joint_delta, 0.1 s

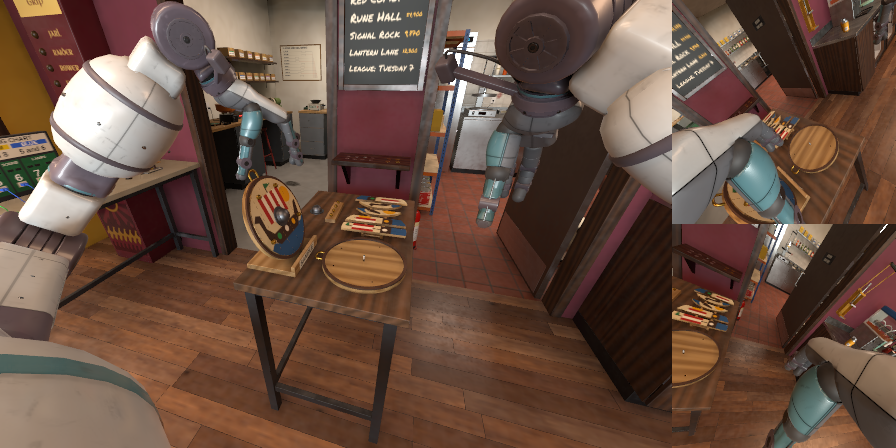R joints 119 12 -61 105 57 -115 76, 668 129 1231, 0 -1 -100, 100 0 0, 119, tips 21 -14 152, 30 130 154, 6 130 155. L joints 38 78 35 117 83 -101 20, 521 547 1242, 0 0 -100, -100 0 0, 119, tips 21 14 152, 30 -130 154, 6 -130 154. Torso joints 422. Base. Head 43 29. Camera 208 63 1402, 64 60 -48, 68 -73 0

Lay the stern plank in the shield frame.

R500500500500500500499500 L500501499500501501501500 B503494508
